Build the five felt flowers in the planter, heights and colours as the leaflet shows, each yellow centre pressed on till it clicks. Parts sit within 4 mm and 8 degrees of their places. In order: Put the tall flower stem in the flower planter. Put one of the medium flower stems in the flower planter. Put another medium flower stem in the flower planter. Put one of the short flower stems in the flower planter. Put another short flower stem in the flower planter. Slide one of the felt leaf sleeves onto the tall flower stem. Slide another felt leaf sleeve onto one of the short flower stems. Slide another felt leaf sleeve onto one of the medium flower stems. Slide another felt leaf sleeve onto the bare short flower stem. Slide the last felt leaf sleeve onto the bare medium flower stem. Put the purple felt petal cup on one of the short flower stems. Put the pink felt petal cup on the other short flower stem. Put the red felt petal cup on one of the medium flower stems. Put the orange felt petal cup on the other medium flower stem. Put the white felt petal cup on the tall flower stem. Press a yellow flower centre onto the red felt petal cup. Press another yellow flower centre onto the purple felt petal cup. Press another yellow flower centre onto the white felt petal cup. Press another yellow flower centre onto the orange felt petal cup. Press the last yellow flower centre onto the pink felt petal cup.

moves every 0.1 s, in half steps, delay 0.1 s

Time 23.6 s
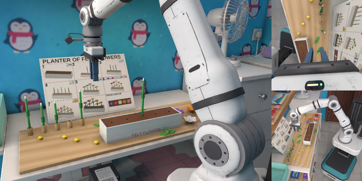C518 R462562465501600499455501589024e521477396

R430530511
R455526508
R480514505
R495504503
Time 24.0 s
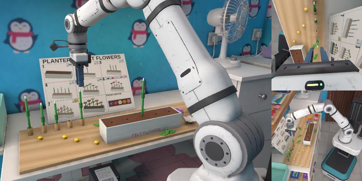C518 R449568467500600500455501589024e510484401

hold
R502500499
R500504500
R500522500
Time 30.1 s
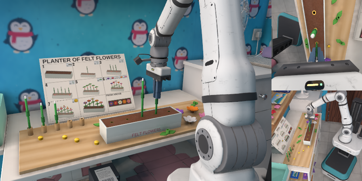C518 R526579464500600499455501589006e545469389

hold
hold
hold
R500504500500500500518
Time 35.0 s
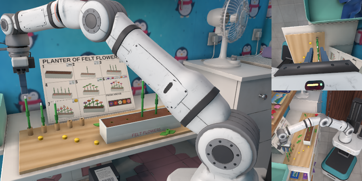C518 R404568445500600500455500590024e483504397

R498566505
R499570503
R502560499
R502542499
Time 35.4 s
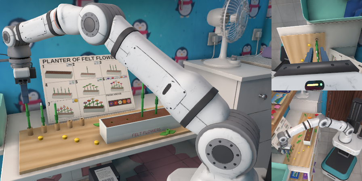C518 R404579446500600500455500590024e482506398

R500518500
hold
hold
R500498500500500500483
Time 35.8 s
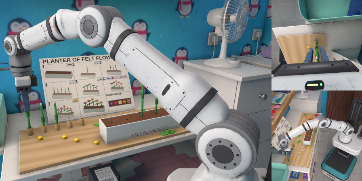C518 R404585446500600500455500590024e481507399

hold
R500500500
hold
hold
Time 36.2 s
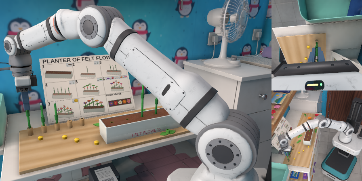C518 R404584446500600500455500590008e481508399

hold
hold
R502500499500500500497
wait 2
R500500500500500500506
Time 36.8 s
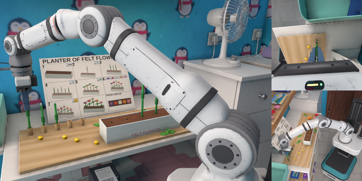C518 R404584446500600500455500590005e482507399

hold
hold
R500482500
R500460500
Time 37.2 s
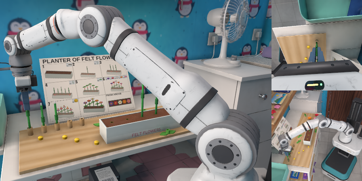C518 R404584446500600500455500590006e482507399

R500440500
R508436498
R543446498
R582462495
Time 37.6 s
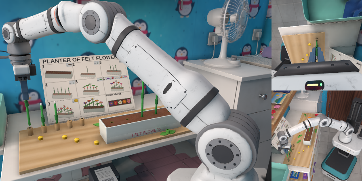C518 R405573446500600500455500590006e483505398

R609472493
R613482491
R613488491
R613490491
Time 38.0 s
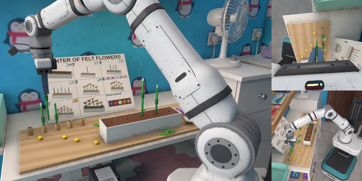C518 R426568444499600500455500590006e498488393

R615490491
R616492492
R614492493
R613492496
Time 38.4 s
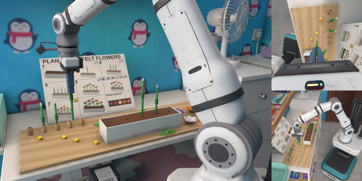C518 R450567442499600500455500589006e515476387

R614492498
R615492499
R614492504
R612492512
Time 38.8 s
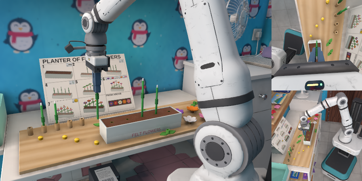C518 R474565441499600500455500589006e530469381

R603494527
R591496539
R568504541
R543512531
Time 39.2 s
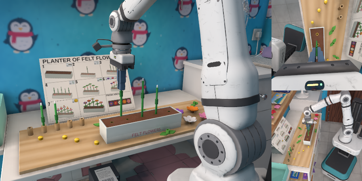C518 R494564447499600499455500589006e539466377

R520512515
hold
hold
R498498501
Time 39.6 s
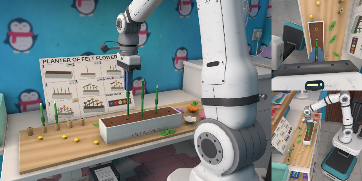C518 R498566450500600500455500589006e540466379

R499500503
R501508502
R500518500
R500522500
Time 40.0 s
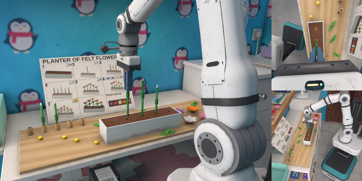C518 R498567450500600500455500589006e540466379

R498522501
R500522500
R500524500
R500526500
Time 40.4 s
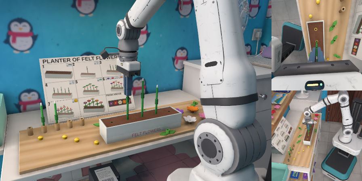C518 R498572450500600499455500589006e539467381

R500526500
R500524500
R500522500
R500514500
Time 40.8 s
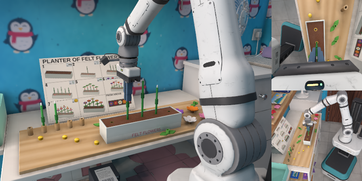C518 R498577450500600500455500589006e537468383

hold
hold
R500500500500500500518
hold
hold
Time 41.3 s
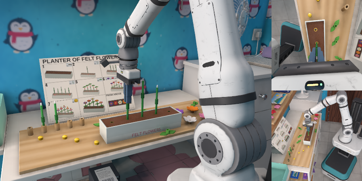C518 R498578450500600500455500589006e537468384

hold
hold
hold
hold
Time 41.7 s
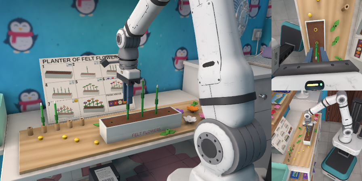C518 R498578450500600500455500589024e537468384

hold
hold
hold
R500480500
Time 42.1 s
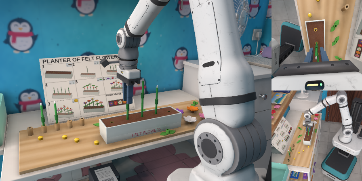C518 R498578450500600500455500589024e537468384

R500458500
R500430500
R496416500
R462426500
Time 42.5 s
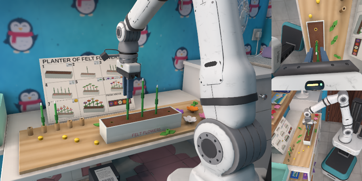C518 R498571450500600500455500589024e539467381

R427450499
R397482502
R388502501
R385516501
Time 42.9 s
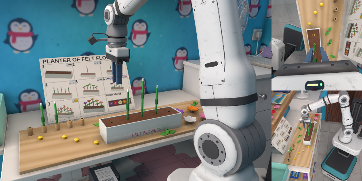C518 R485559450500600500455500589024e536467381

R385522501
R387524500
R387526500
R387526500
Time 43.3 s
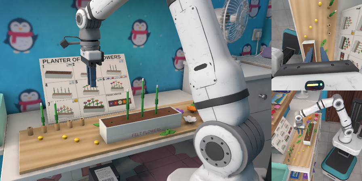C518 R462563451501600500455501590024e522473388

R387528500
R387528500
R390530501
R393530502
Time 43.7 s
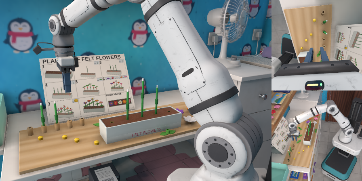C518 R438569451501600500455501589024e506483394

R401530500
R422528499
R449524500
R476512500
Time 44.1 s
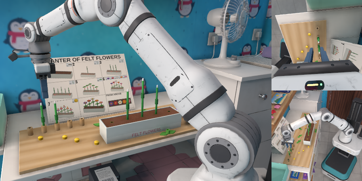C518 R418575451501600500455501590024e492496399

hold
hold
hold
hold
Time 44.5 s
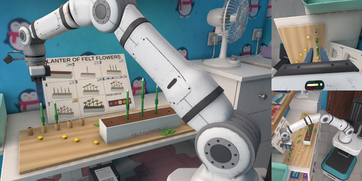C518 R415576451500600500455500589024e490499399

R501522502
R501546502
R501568502
R500568500
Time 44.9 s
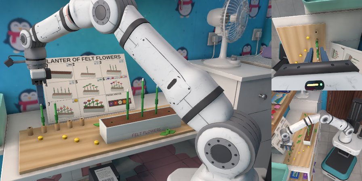C518 R415581451500600500455500590024e489500400

R500558500
R500540500
R500520500
hold
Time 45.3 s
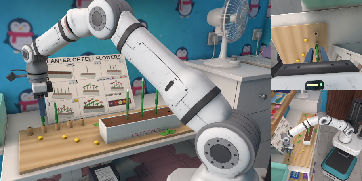C518 R415593451500600500455500589024e487503401

hold
R500498500500500500482
hold
hold
hold
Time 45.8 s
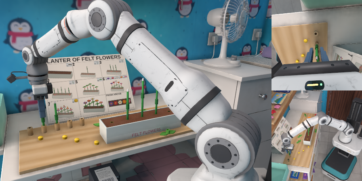C518 R415593451500600500455500589020e487503402

hold
hold
hold
hold
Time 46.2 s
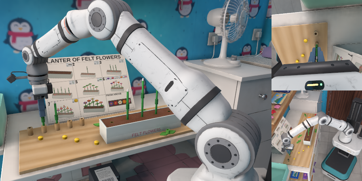C518 R415593451500600500455500589006e487503402

R500482500
R502462499
R502442499
R508438498
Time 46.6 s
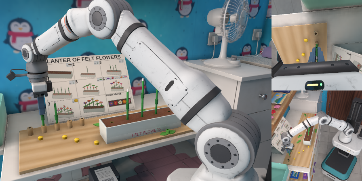C518 R415590451500600500455500589006e487502401

R536438496
R572444493
R597454490
R605468488
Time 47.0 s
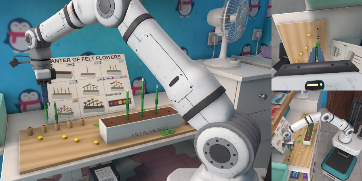C518 R422578450500600500455500589006e495493398

R608480489
R609484489
R611486488
R611488488
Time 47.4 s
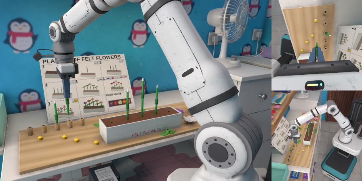C518 R444573448499600500455500589006e510480392

R611492488
R609494489
R607500488
R597508490
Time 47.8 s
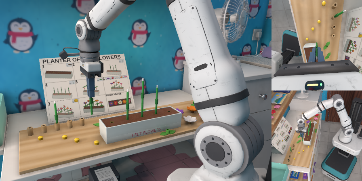C518 R467571445499600500455500589006e525472386

R572518493
R544522495
R519516498
R506506499
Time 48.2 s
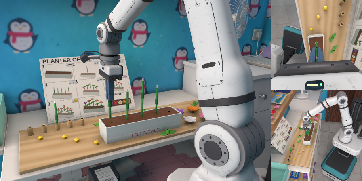C518 R482574443500600500455500589006e533468382

hold
hold
R500508500
R501518502
R501522502
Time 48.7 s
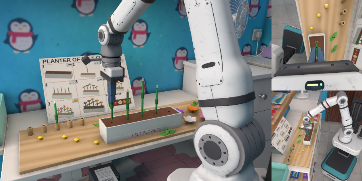C518 R483575443500600500455500589006e533468382

R500522500
R500522500
R500526500
R500526500
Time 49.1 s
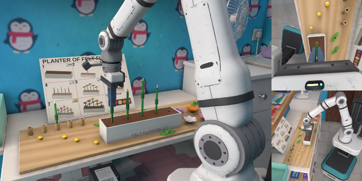C518 R483580443500600500455500589006e531469384

R500526500
R500524500
R500522500
R500514500
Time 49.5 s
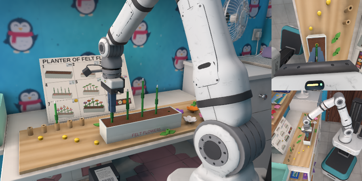C518 R483586443500600500455500589006e529471386

hold
hold
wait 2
R500500500500500500518
hold
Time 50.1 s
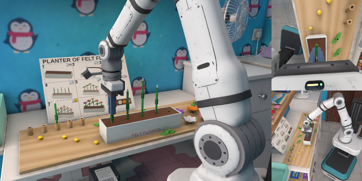C518 R483587443500600499455500589006e529471387

hold
hold
R500500500
hold
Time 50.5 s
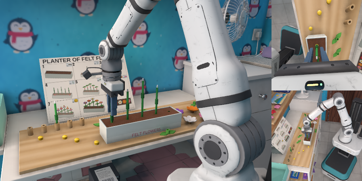C518 R483587443500600499455501589024e529471387

hold
hold
R500480500
R500458500
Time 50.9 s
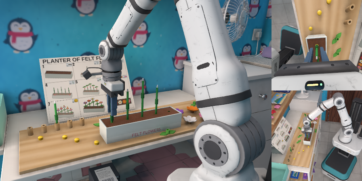C518 R483587443500600499455501589024e529471387

R500432500
R495418503
R466424507
R433442513
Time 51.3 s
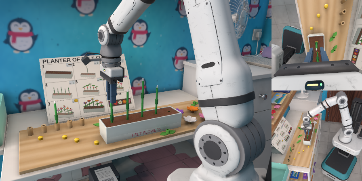C518 R482573444500600500455500589024e533468382

R404474521
R394496523
R390512525
R390516525
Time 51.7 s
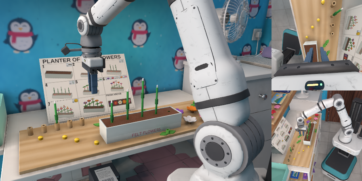C518 R463568448500600500455501589024e524472386

R390518525
R392520524
R394522523
R402524522
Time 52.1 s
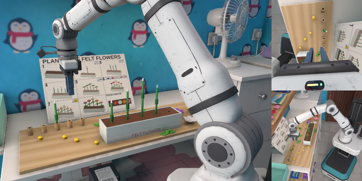C518 R441572453501600499455501589024e509482395

R425524515
R452522511
R478512506
R492502502
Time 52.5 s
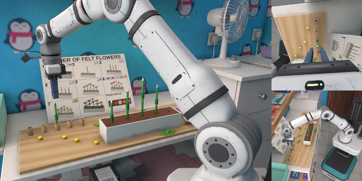C518 R427576456501600499455501590024e497493401

hold
hold
R500522500
R500546500
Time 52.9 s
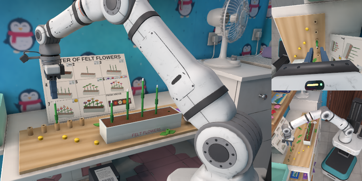C518 R426576456500600500455500589024e496494401

R500568500
R500570500
R500558500
R500538500
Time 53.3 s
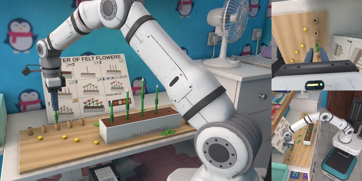C518 R426590456500600499455501589024e494497403

R500518500
hold
hold
R502500499500500500482
hold
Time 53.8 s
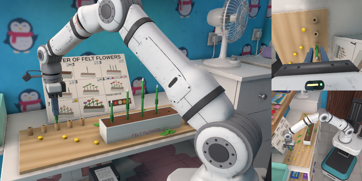C518 R426593456500600500455500589024e493498403

hold
hold
hold
hold
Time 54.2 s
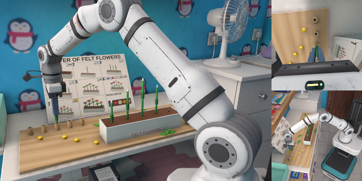C518 R426594456500600500455500589008e493498403

hold
hold
R500480500
R500460500
R501442502
